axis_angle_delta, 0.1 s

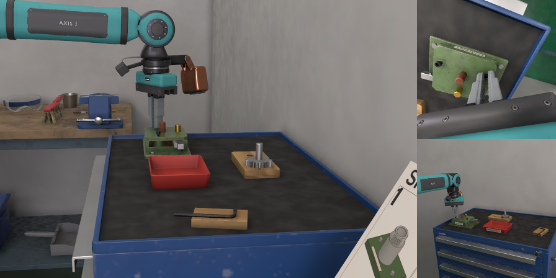R 699 -39 1019, 0 0 -100, -42 91 0, 8. Camera 494 -1310 1277, 25 94 -23, 97 -25 1

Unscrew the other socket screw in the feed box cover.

position: 0.1 0.1 0.0; rotation: 0.01 0.00 1.00 36.0; gripper: 0.0
